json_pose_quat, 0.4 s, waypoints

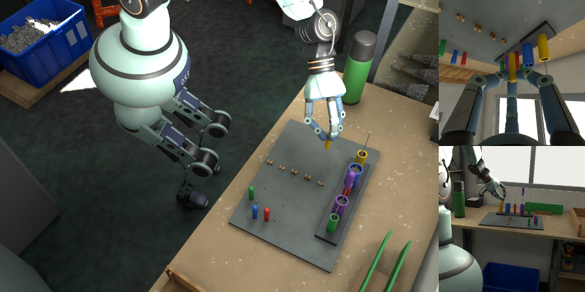R 532 -275 145, 30 -60 -74, 94 4 35, 11, tips 0 -13 147, 13 8 147, -10 6 146. Base. Camera 498 -890 905, -23 55 -80, 96 28 -8
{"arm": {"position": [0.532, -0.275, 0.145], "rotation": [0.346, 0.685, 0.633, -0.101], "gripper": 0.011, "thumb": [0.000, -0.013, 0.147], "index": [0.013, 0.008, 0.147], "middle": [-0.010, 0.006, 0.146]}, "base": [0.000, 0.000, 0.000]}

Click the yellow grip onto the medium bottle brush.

{"arm": {"position": [0.559, -0.242, 0.157], "rotation": [0.356, 0.619, 0.697, -0.073], "gripper": 0.000, "thumb": [0.000, -0.004, 0.143], "index": [0.002, -0.001, 0.141], "middle": [-0.002, 0.002, 0.142]}}
